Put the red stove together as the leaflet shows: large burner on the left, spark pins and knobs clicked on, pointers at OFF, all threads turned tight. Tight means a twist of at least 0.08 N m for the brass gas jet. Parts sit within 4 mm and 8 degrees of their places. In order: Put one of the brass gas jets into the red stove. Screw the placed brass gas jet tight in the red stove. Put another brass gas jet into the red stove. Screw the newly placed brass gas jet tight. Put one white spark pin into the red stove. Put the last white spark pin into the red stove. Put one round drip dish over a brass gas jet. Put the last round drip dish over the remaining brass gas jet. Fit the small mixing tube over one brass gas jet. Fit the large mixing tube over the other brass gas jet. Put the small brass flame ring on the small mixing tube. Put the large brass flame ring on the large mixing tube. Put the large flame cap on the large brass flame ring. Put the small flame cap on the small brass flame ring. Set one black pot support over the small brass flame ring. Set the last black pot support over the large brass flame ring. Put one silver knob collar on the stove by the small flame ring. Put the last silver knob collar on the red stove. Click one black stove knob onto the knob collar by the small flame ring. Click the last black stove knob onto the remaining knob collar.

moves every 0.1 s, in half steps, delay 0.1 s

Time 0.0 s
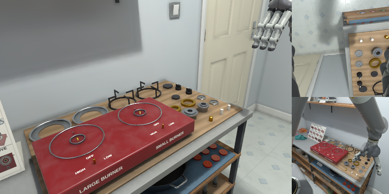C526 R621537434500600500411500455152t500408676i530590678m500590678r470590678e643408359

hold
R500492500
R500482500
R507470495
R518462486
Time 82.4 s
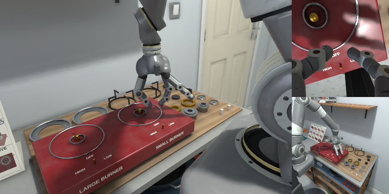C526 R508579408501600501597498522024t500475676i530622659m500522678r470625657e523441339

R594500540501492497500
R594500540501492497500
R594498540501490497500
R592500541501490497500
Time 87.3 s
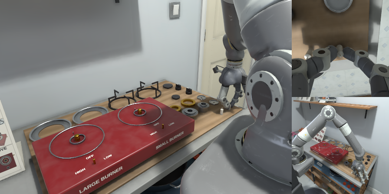C526 R587604442504600503589495546006t500484676i530607671m500513678r470603674e548463382

R482446496i500501499
R467434493
R444434489r500499500
R424446486497498499500
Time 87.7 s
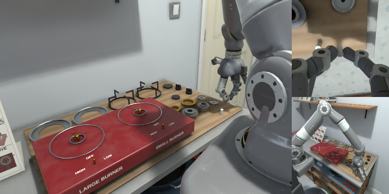C526 R582592441504600503589495545006t500484676i530601674m500513678r470608670e543455373

R412460484r500498501
R407470484500498500500r500495503
R404480481500496500500
R402486482498496501500
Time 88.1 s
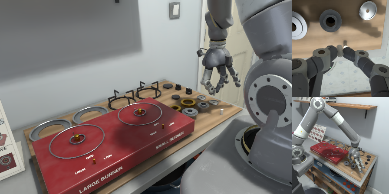C526 R562583437504600503588494547006t500484676i530603674m500513678r470604672e534449363

R402492482498496501500
R402494482
R401496480500496500500
R401500480498496501500
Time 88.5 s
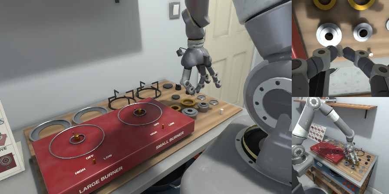C526 R540581433504600503587495549006t500484676i530603673m500513678r470601674e526448356

R402502482498496501500e474500482
R403500484
R402500482501496502500
R401500480
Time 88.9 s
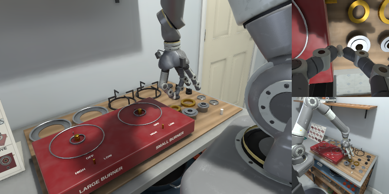C526 R518581429504600503586495552006t500484676i530603673m500513678r470601674e519448352

R404500481498496501500
R406502482
R415502485500498500500
R425500488
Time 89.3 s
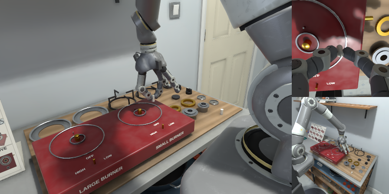C526 R497582425504600502584495554006t500484676i530603673m500513678r470601674e511450349

R442502488
R454502491501498502500
R468502495
R480502497
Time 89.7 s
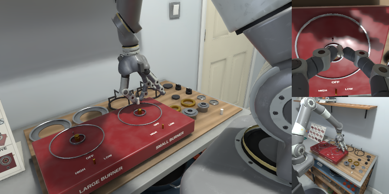C526 R484582423504600503584495555006t500484676i530603673m500513678r470601674e507452347

R492502498
R497502499
hold
hold
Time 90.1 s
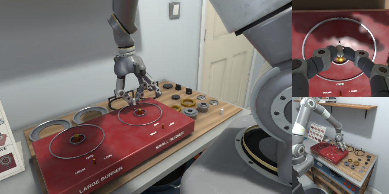C526 R482582422504600503584495555006t500484676i530603673m500513678r470601674e506452347

R503506501
R503510501
R501516502499500503500
R501516502
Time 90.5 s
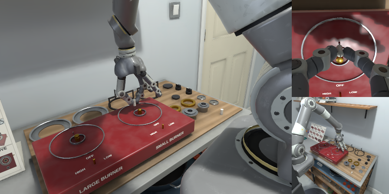C526 R483584423504600503584495555006t500484676i530603673m500513678r470601674e506453349

R503514501
R500512500
R500510500
R500508500
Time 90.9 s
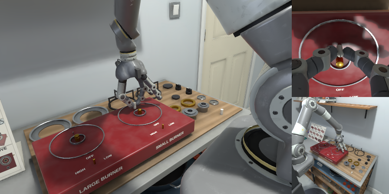C526 R483587423503600503584496555006t500484675i530603673m500513678r470601674e505454350

hold
hold
hold
R500508500t500513495m500480491
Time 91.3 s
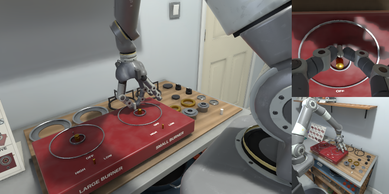C526 R483587423503600503584496555006t500484675i530603673m500513678r470601674e505454350

R500514500m500479490
R500516500t500514494
R502518499
R500514500
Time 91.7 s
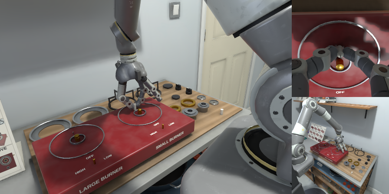C526 R483589423503600503584496555006t500484675i530603673m500513677r470601674e505455351

Rm500479491
R500512500
hold
hold
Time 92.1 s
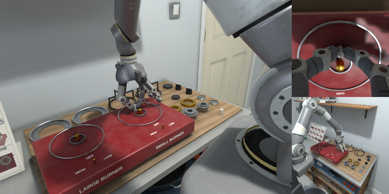C526 R483589423502600503584496555005t500484675i530603673m500513677r470601674e505455351

R501504502t500507498i500503498m500489496
R503500501t500500501i500501500m500499500
R501498502t500499500m500501500
R500496500t500498500m500503500
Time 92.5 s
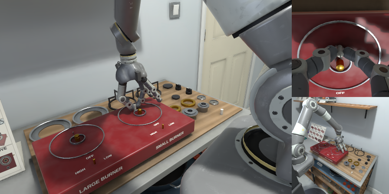C526 R483589423503600503584496555009t500483676i530603674m500514678r470601674e505455351

R500486500t500497499m500503500
R503472501t500494499i500506496m500507499r500507496
R510458502t500493500i500513491m500506500r500513491
R522452502500498500500t500495500i500516488r500517488
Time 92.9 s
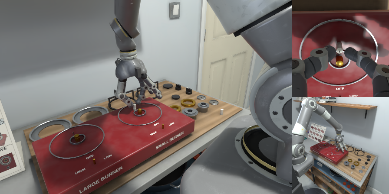C526 R484583423503600503584496555019t500478675i530608670m500520677r470607671e507452348

R553460506499494498500i500515489r500515488
R583474510499490498500i500510492r500512491
R597486512500488500500i500506495r500507494
R600492512500486500500i500503497r500504497
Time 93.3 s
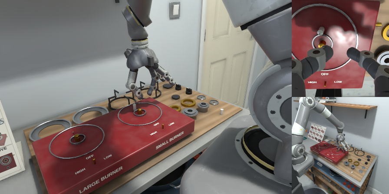C526 R500577425503600503580496560023t500475675i530623659m500522678r470624658e517447347

R597494512499484498500m500501500r500501499
R597496512499482498500r500504496
R599498511500482500500i500501499r500502498
R600498512500482500500r500502498
